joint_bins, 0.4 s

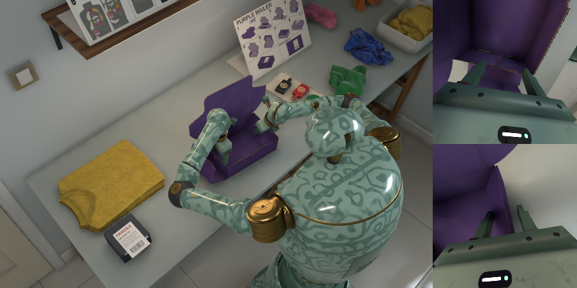R joints 74 32 -75 110 81 -110 108, 532 -114 45, 40 0 -92, 0 -100 -1, 51. L joints 77 29 -64 101 121 -135 26, 499 129 88, 0 0 -100, -100 -2 0, 78. Torso joints 254. Base. Camera -279 664 1422, 50 -34 -80, -56 -83 0

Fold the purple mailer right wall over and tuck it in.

121 131 127 126 117 137 120 51 128 128 128 128 128 128 128 180 128 128 128 128
